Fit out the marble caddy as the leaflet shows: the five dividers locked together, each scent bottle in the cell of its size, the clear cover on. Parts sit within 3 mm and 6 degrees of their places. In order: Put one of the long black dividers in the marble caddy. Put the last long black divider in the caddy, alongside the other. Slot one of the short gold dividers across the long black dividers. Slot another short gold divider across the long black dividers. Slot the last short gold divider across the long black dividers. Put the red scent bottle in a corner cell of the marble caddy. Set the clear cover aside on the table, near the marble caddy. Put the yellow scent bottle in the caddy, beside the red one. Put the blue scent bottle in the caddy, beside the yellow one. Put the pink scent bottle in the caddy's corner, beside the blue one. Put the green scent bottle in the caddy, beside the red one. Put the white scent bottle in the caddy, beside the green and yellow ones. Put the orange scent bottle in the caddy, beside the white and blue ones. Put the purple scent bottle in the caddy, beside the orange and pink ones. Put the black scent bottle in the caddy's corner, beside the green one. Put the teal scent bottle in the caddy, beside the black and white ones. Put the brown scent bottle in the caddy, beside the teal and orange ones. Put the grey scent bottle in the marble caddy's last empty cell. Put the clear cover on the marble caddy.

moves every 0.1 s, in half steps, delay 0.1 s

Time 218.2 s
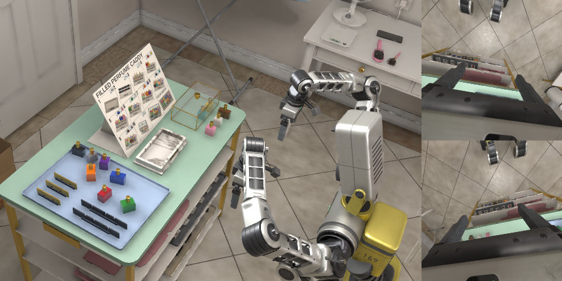C544 R605791576500600500452500412110e671754599 L564807509500600500452500412110e566765438

hold
R500496500 L500496500
R500484500e500484500 L500484500e500484500
R500468500e500468500 L500470500e500468500
R500456500e500458500 L500456500e500458500
R500450500e499456498 L500448500e501456502
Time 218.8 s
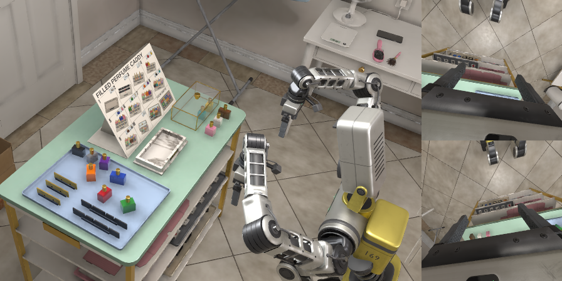C544 R605785576500600500452500412110e671748598 L564801509500600500452500412110e567759438

R500454500e499458498 L500452500e502456501
R501460498e500460500 L500460500e500460500
R500460500e500460500 L500460500e500460500
R500460500e500460500 L500460500e500460500
R500460500e500460500 L500462500e500460500
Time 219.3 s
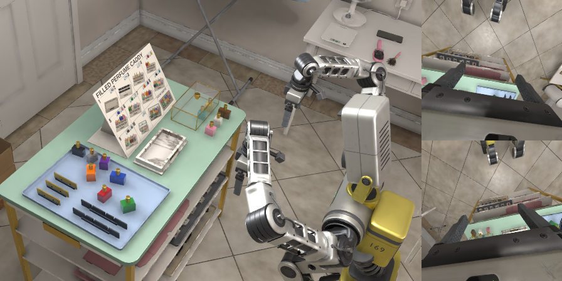C544 R605773576500600500452500412110e671736598 L564788509500600500452500412110e567747438

R500460500e500460500 L500462500e500460500
R500462500e500460500 L500460500e500460500
R500466500e499462502 L500464500e498462499
R500476500e501466504 L500476500e497468497
hold
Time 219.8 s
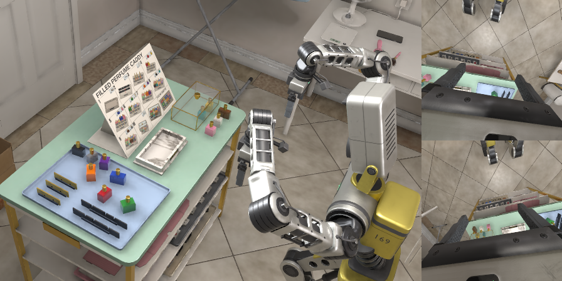C544 R605763576500600500452500412110e671728598 L564779509500600500452500412110e567738438

hold
hold
hold
hold
B500500501
B502500505
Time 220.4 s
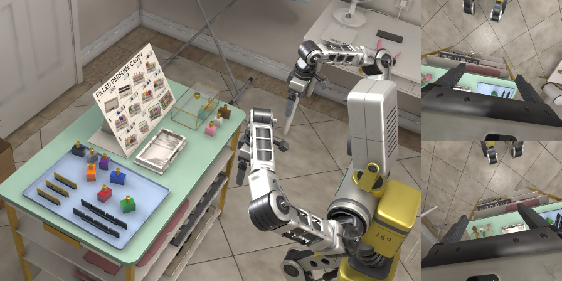C544 R605763576500600500453500412110e671725599 L564779509500600500452500412110e567737438

B504500514
B507500523
R498500499 B510500532
L499500498 B513501541
R498500499 B515501549
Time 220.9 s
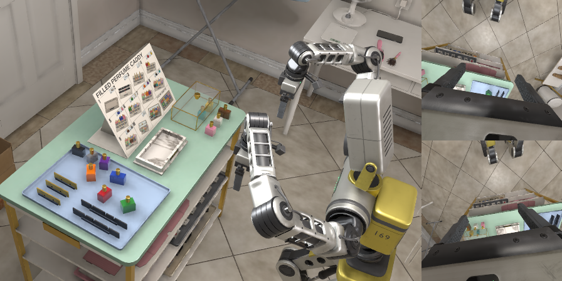C544 R595763572500600500460500408110e662725600 L560779503500600500460500408110e568736433

B517501556
B519501563
B521501568
R499500498 B522501572
B523502576
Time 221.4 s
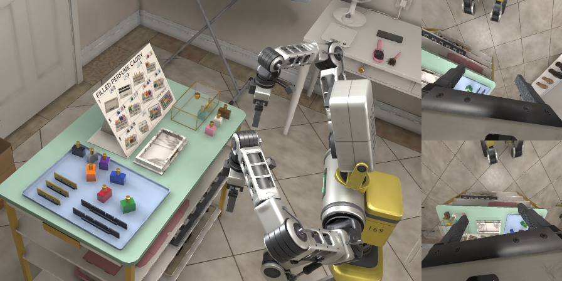C544 R566763556500600500485500401110e621725600 L550779479500600500485500401110e577737413

B523502578
L501500498 B524502580
B524502580
B524502579
B523501577
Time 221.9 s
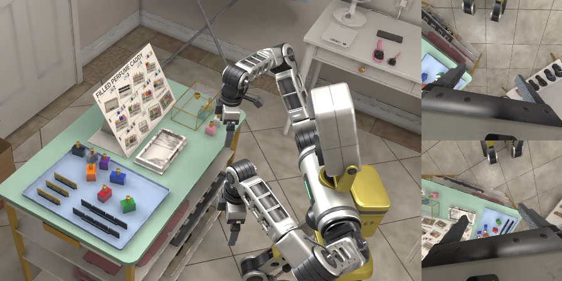C544 R542763531500600500512500401110e586725590 L547779453500600500512500401110e589737398

B523501574
B521501570
B520502565
B518501559
B516501552
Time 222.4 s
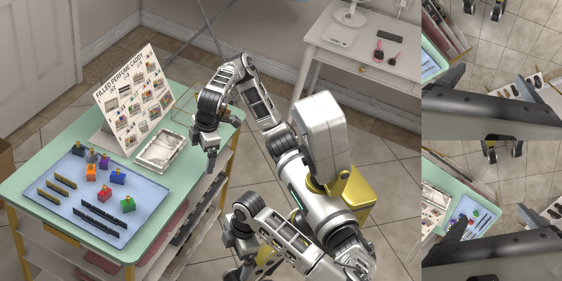C544 R525763501500600500539500408110e551725569 L551779427500600500538500408110e607737386

R499500502 B513500545
L499500502 B511500537
B508500528
R499500502 B506501518
B503500509
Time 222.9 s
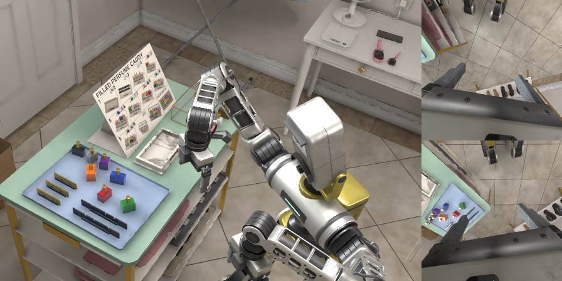C544 R519763483500600500552500415110e533725552 L556779414500600500552500414110e619737381

L499498502 B504500498
B511500485
R498500501 B523499470
R496502501 B535498456
L494502500 B544498445
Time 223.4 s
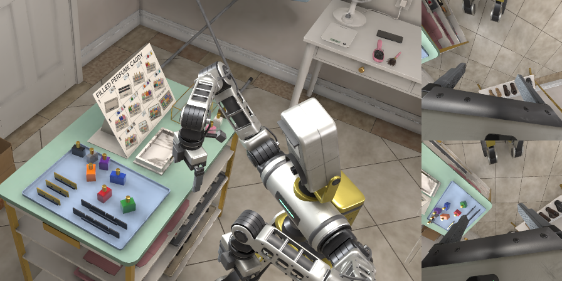C544 R513763486500600500547500412110e531725553 L546778415500600500547500412110e610736379

L496502501 B550498436
B554497431
B556496429
B555496430
B550497434
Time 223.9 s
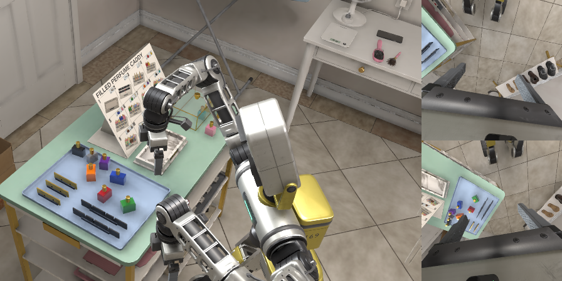C544 R489763502500600500523500403110e524726562 L502779424500600500523500403110e557736373

B544497442
B536498453
B526499466
B515500480
L505498497
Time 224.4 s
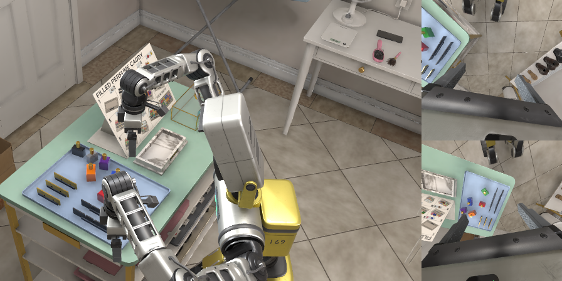C544 R474763517500600500505500400110e519726570 L473779438500600500505500400110e514736378

R502498499
hold
hold
hold
hold
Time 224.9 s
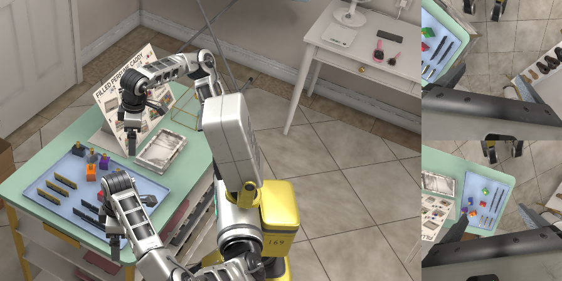C544 R474763517500600500505500400110e519725571 L473779438500600500504500400110e512737379

hold
R476516512500520500460
R451532526500544500460
R441540534500566500460
R442540532500582500460e479516503
R442540530500588500460
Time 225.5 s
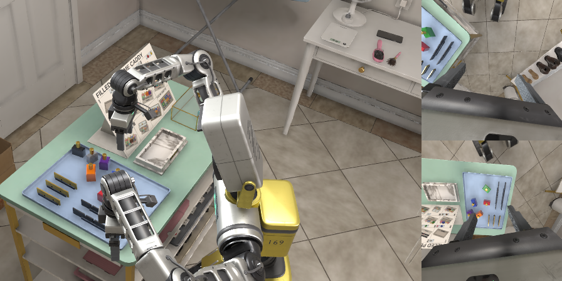C544 R464770522500600500467500406054e515728571 L473779438500600500504500400110e512737379

R442540532500590500478e473520499
R442540532502586501500e473522499
R444538532502578501500e469528500
R456530525499550502500e475524501
R471520517499522502500
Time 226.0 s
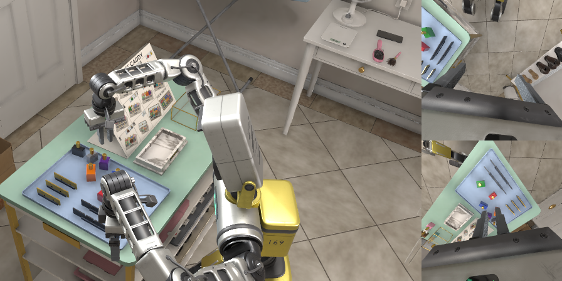C544 R450779530501600500412501452017e509733570 L473779438500600500504500400110e512737379

R485508508
hold
R500500500500500500500
hold
hold
R503532490500518500500
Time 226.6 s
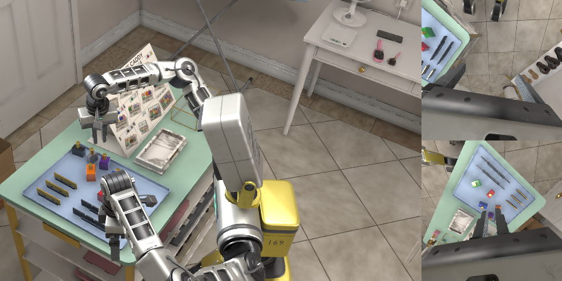C544 R446782532500600500408500461017e507735570 L473779438500600500504500400110e512737379

R503564482500540500500e488524513
R503574482500562500500e483534516
R505566483500582500500e487526511
R505562483500590500500e488522507
R504560485500592500500e486522505
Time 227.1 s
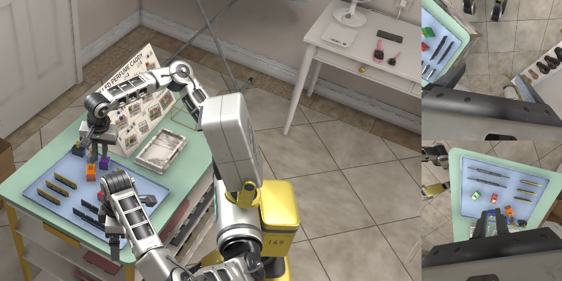C544 R447798528500600500401500514017e504740573 L473779438500600500504500400110e512737379

R504560485500592500500e486524505
R504558485500592500500e485522500
R504558485500594500500e486518496
R504560485500594500500e484524498
R504560485500592500500e483522495
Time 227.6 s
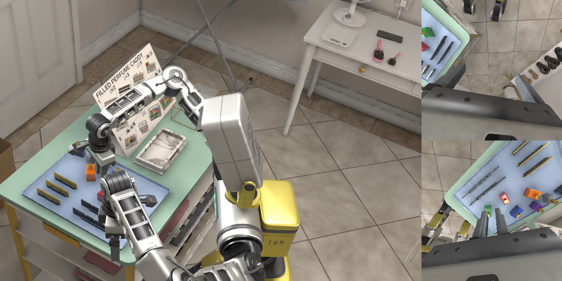C544 R448815524500600500447500585017e500746573 L473779438500600500504500400110e512737379

R502560484499592502500e482526497
R504560485501592502500e481528495
R504562486500590500500e481528493
R504570486500576500500e479534492
R504574486500558500500
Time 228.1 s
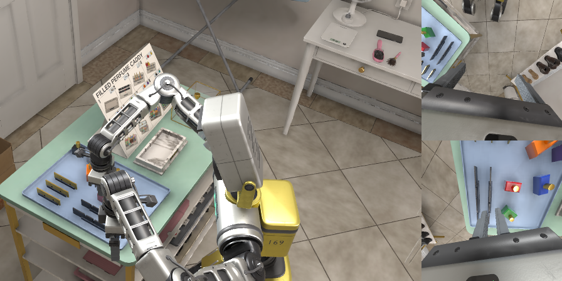C544 R449832520500600500529500596017e495754571 L473779438500600500504500400110e512737379

R503558488500534500500
R500536494
R500518500
hold
R500500500
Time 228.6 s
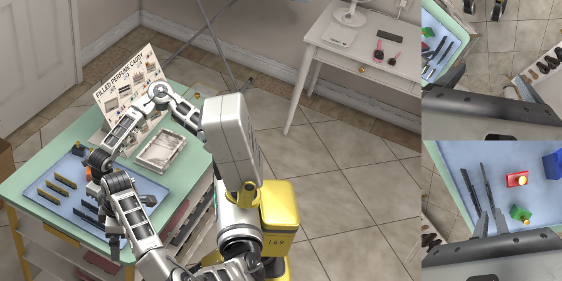C544 R449843518500600500548500588017e491760569 L473779438500600500504500400110e512736379

hold
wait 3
R500532500
R500564500e487548501
R499570502
R499554502
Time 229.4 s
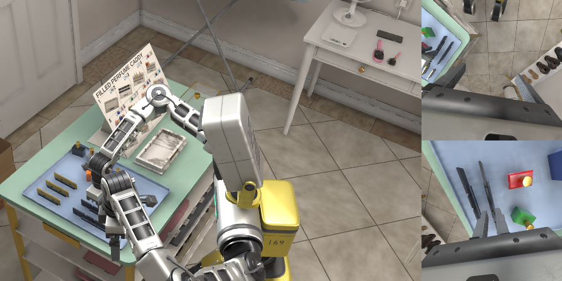C544 R449850518500600500548500588017e489764569 L473779438500600500504500400110e512737379

R500530500
hold
hold
hold
R500500500500500500483
hold
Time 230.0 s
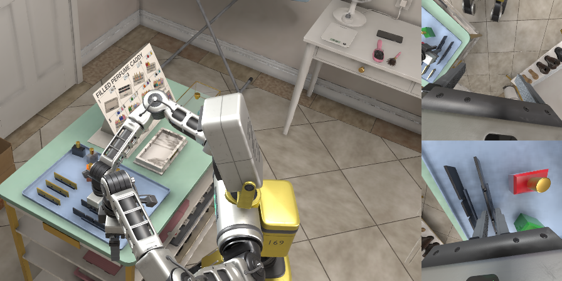C544 R449858518500600500548500588017e488769568 L473779438500600500504500400110e512737379

hold
hold
R500486500
R500462500
R500434500
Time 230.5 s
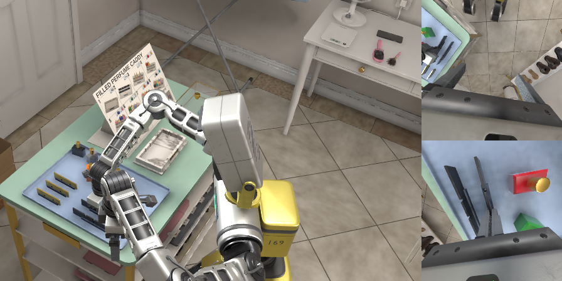C544 R449856518500600500548500588003e489767569 L473779438500600500504500400110e512737379

R501412502
R510414515500502500500
R522432535500506500500
R535458561500518500500
R548482583499534498500
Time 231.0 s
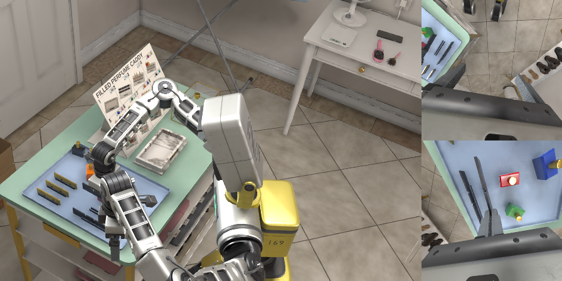C544 R452837522500600500550500587003e495760575 L473779438500600500504500400110e512737379

R557496596499550498500e579522582
R562500600501562498500e590536580
R562500602501568498500e600550575
R561502604501570498500
R561502605501570498500
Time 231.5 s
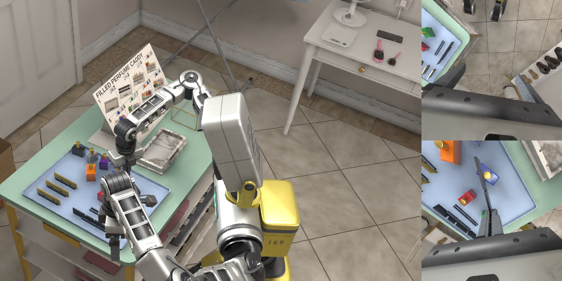C544 R468834550500600499588500547003e525770600 L473779438500600500504500400110e512737379

R561500604501570498500
R563500604500570500500
R563500606500570500500
R561500605501566498500
R561500605501560498500e588558489
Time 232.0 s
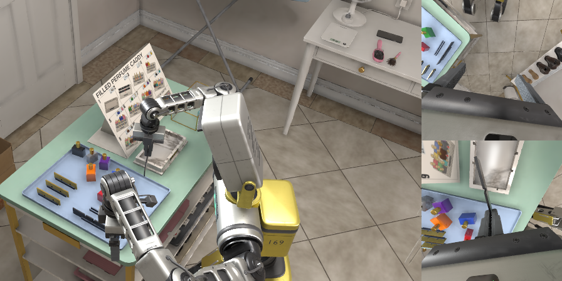C544 R485834578499600497599501484003e556787605 L473779438500600500504500400110e512737379

R556508598501544498500e577554484
R549518586501524498500e560528485
R537536564502510499500e546504490
R523558539
R509560519
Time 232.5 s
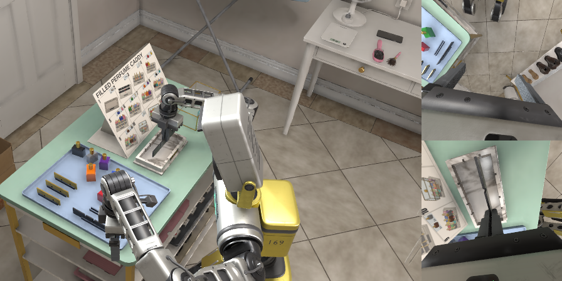C544 R498839599499600497590500457003e570794602 L473779438500600500504500400110e512737379

R502546507
R499526502
R499510502
hold
hold
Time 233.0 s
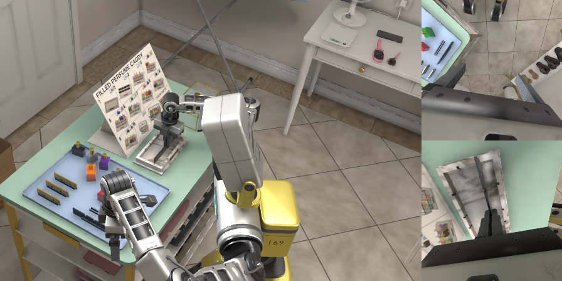C544 R499849602499600498590500457003e572794602 L473779438500600500504500400110e512737379

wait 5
R498500499
hold
hold
hold
R500502500
R500508500
R500510500
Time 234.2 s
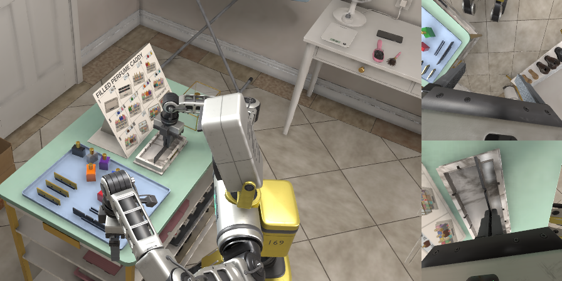C544 R499849602499600498590500457003e571793602 L473779438500600500504500400110e512737379

R499504502
R501502502
R501504502502500499500
R500506500
R500508500502500499500
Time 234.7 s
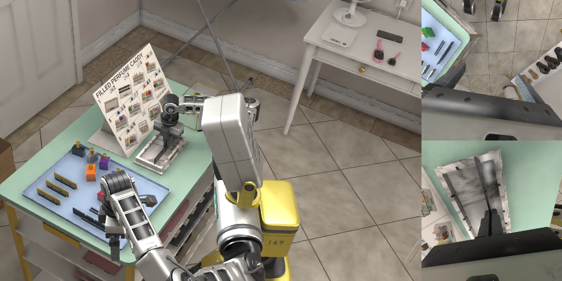C544 R499851602500600499590500457003e571793602 L473779438500600500504500400110e512737379

R501510498e496506499
R501512498
R500512500
R500512500
R500510500
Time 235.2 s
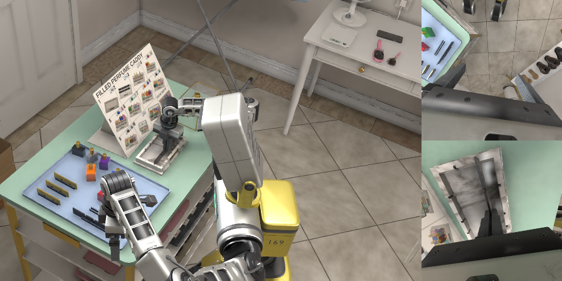C544 R499854602500600500590500457003e571794602 L473779438500600500504500400110e512736379

R500508500
hold
R500502500
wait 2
R500502500500500500514
hold
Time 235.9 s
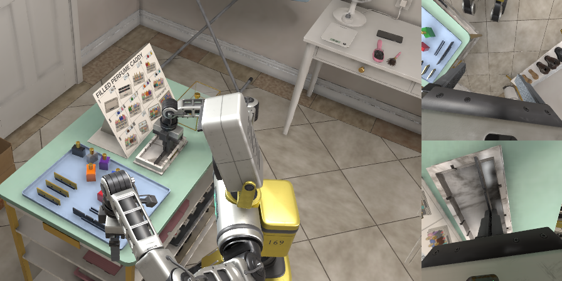C544 R499855602500600500590500457003e571793602 L473779438500600500504500400110e512737379

hold
hold
R500490500
R500460500
R497432495e500502500
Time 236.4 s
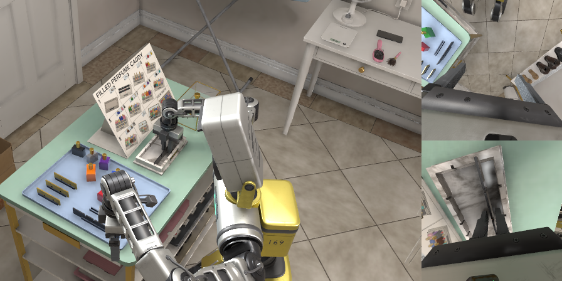C544 R499855602500600500590500457017e571793602 L473779438500600500504500400110e512737379

R490422483500498500500e489500503
R479432463500492500500e471488509
R461458436500480500500e451478514
R449482414500468500500e432470515
R440496401500454500500e415460514
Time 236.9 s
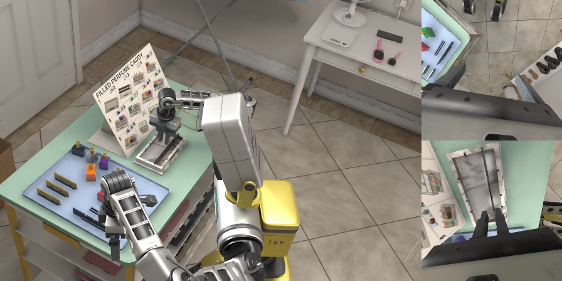C544 R494838594500600500593500464017e565791604 L473779438500600500504500400110e512736379

R437500394500444500500
R436500392498440499500
R436500392498440499500
R436502392498440499500
R436502392498438501500
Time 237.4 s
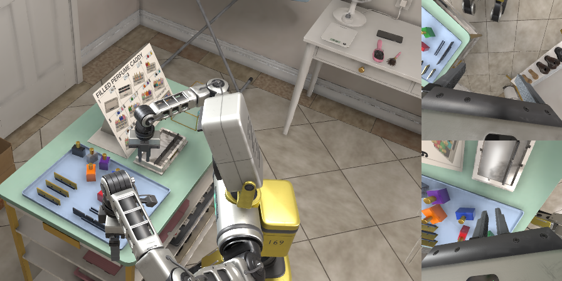C544 R477837565500600501599499514017e537777604 L473779438500600500504500400110e512736379

R434500391499438502500
R434500391499440502500e389462435
R434500391498440501500e396470424
R434500391498442499500
R434500391498446499500
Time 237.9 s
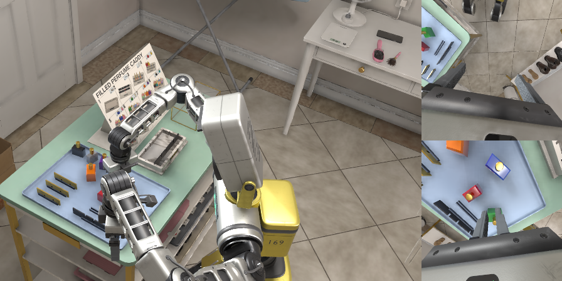C544 R458837532501600501572499570017e500765583 L473779438500600500504500400110e512736379

R437502396498456501500
R445512411499472502500
R459524431499486502500
R476528460
R489524487498498501500
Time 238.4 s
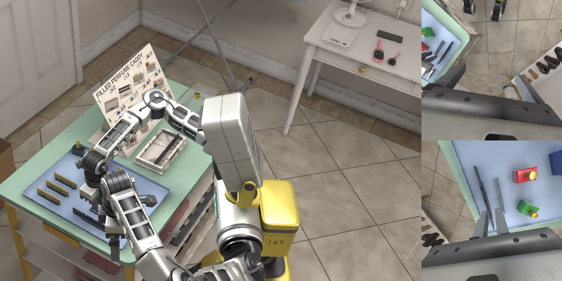C544 R445840510501600501549499587017e487767565 L473779438500600500504500400110e512736379

R496514499
hold
hold
hold
R498532499500500500505
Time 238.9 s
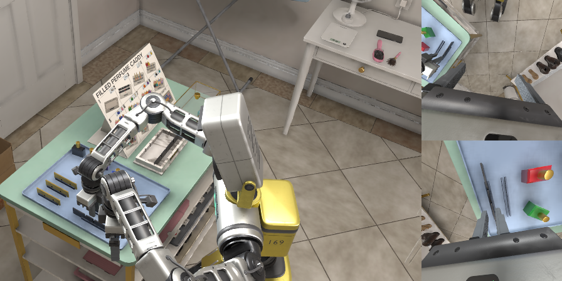C544 R444843508500600500548500588017e485769564 L473779438500600500504500400110e512736379

R498564499
R500570500
R500554500e494518490
R500530500e496510493
Re499502498
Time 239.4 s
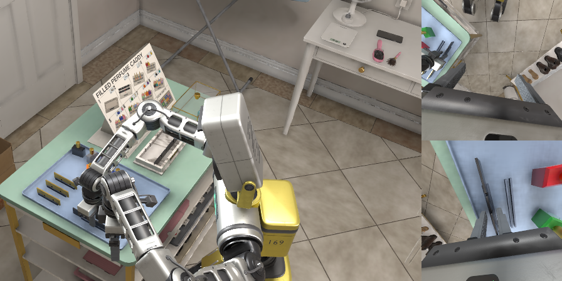C544 R443858508501600500548500588022e484775562 L473779438500600500504500400110e512737379

hold
hold
hold
hold
R500500500500500500478
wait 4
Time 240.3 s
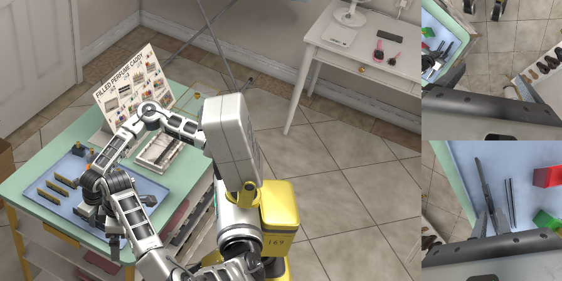C544 R443858508501600500548500588003e484775561 L473779438500600500504500400110e512736379

hold
R500486500
R500460500
R501430502
R503406505
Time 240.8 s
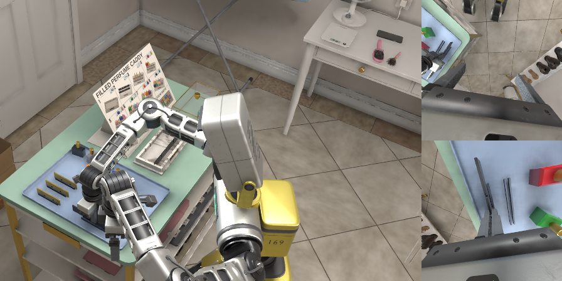C544 R444852508500600500548500588003e484773562 L473779438500600500504500400110e512736379

R511410522500498500500
R522434549500492500500
R537464578500478500500
R548486600501460498500
R553498612501444498500
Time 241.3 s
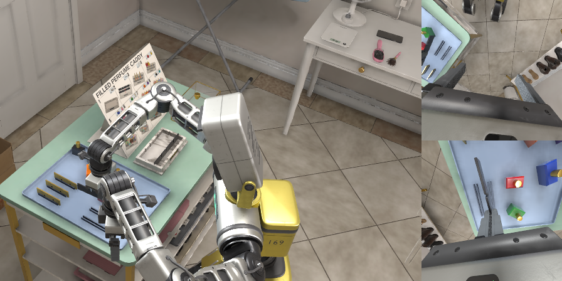C544 R450834521500600500537500593003e492765574 L473779438500600500504500400110e512736379

R554502616501434498500
R556500617501430498500e595518577
R556500615501428498500e598520566
R556500615501428498500
R554500616502428499500
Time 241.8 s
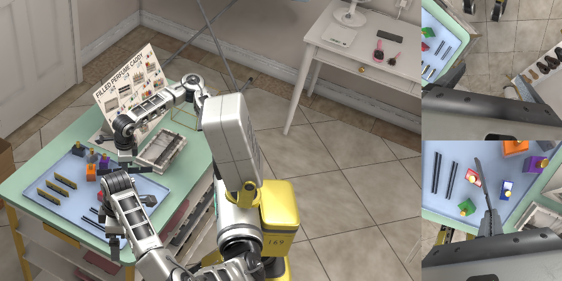C544 R466834556501600500468500595003e523772600 L473779438500600500504500400110e512736379

R553502618502428499500
R554500616502428499500
R556500617502430499500
R555500618502436499500
R550504613502452499500e577540498
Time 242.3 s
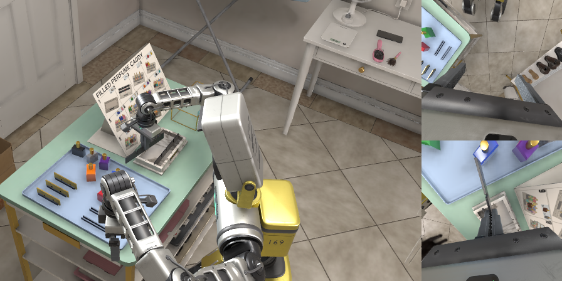C544 R480834585501600501420500560003e546781605 L473779438500600500504500400110e512736379

R547512602501472498500
R535532578501486498500
R522558549
R510564525
R503550511
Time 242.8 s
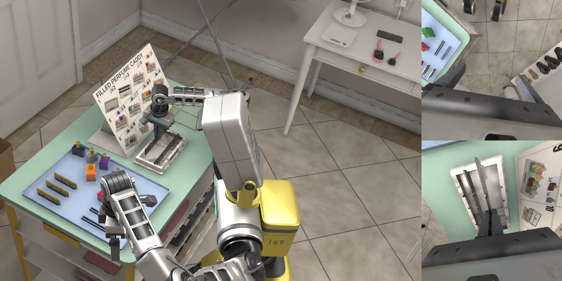C544 R490843605501600502410501543003e561788605 L473779438500600500504500400110e512736379

R499530502
hold
hold
hold
hold
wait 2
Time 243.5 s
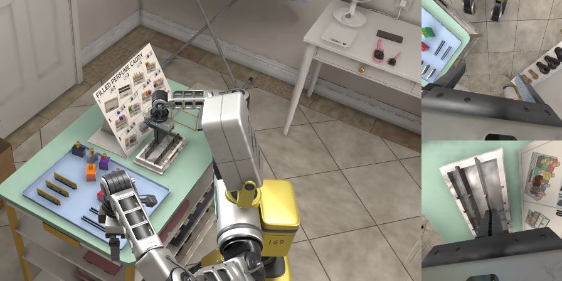C544 R490849606501600502410500543003e561787605 L473779438500600500504500400110e512736379

hold
R500500500502500501500
R501500498
hold
R500500500500498500500
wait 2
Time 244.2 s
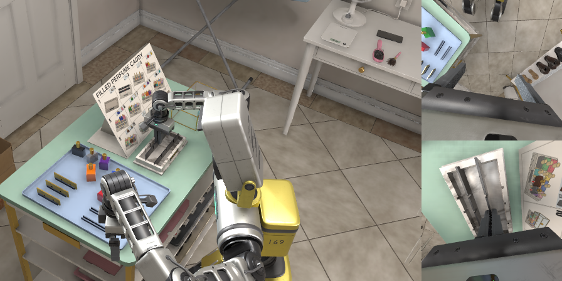C544 R490849606501600503409500543003e561787605 L473779438500600500504500400110e512736379

hold
R500506500
R500510500
R501508498
R499504496
R499502498499500502500
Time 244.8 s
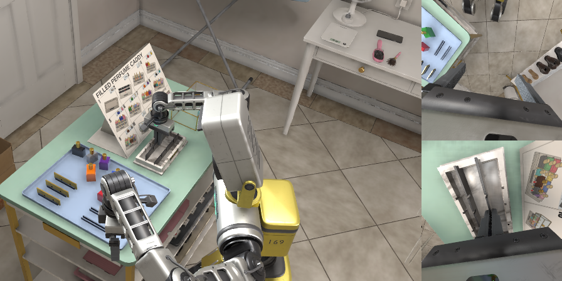C544 R490850606501600503410499543003e561787605 L473779438500600500504500400110e512736379

R500504500497500503500e502510499
R500508500
R500510500498500499500
R500510500
R500510500
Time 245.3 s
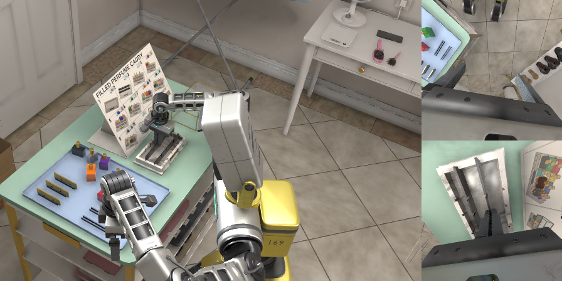C544 R490852606500600501410499543003e561788605 L473779438500600500504500400110e512737379

R500512500
R500512500
R500510500
R500508500
hold
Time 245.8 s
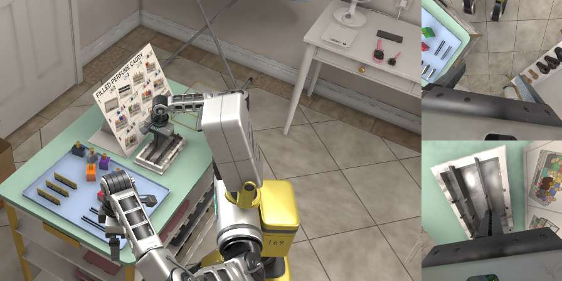C544 R490855606500600501410499543003e561788605 L473779438500600500504500400110e512737379

hold
R502502501500500500519
hold
hold
hold
